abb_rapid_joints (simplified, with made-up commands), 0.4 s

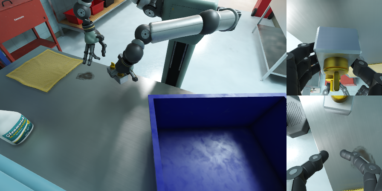R joints -33 124 34 98 -71 38 138, 511 -390 132, 3 24 -97, 97 -23 -3, 20, tips 0 -19 145, 23 101 131, 0 18 146, -23 101 131. L joints 107 -15 -113 46 -48 53 -34, 574 -242 101, -21 -50 -84, 89 -45 4, 48, tips 0 34 144, 23 -32 146, 0 -32 146, -23 -32 147. Torso joints 675. Camera 1079 83 634, -60 -21 -77, -37 93 4
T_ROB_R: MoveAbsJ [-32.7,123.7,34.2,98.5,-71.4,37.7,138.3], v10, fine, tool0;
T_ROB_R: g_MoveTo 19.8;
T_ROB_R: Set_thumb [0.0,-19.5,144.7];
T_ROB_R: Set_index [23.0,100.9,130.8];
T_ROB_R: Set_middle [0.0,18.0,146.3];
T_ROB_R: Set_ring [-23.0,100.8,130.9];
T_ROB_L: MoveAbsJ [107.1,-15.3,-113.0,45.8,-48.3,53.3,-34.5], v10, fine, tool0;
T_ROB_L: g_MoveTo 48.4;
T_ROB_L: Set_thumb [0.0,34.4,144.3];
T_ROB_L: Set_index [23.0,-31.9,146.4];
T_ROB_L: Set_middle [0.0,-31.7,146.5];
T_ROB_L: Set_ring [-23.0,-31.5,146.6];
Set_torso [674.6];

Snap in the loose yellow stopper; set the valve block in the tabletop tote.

T_ROB_R: MoveAbsJ [-32.6,123.5,34.1,98.8,-71.5,37.6,138.3], v10, fine, tool0;
T_ROB_R: g_MoveTo 19.9;
T_ROB_R: Set_thumb [0.0,-19.6,144.7];
T_ROB_R: Set_index [23.0,103.2,128.6];
T_ROB_R: Set_middle [0.0,17.6,146.2];
T_ROB_R: Set_ring [-23.0,103.1,128.6];
T_ROB_L: MoveAbsJ [114.5,-4.3,-107.8,54.3,-54.5,52.5,-31.3], v300, fine, tool0;
T_ROB_L: g_MoveTo 33.7;
T_ROB_L: Set_thumb [0.0,-5.4,126.9];
T_ROB_L: Set_index [23.0,-8.8,140.4];
T_ROB_L: Set_middle [0.0,-9.5,140.4];
T_ROB_L: Set_ring [-23.0,-9.3,140.4];
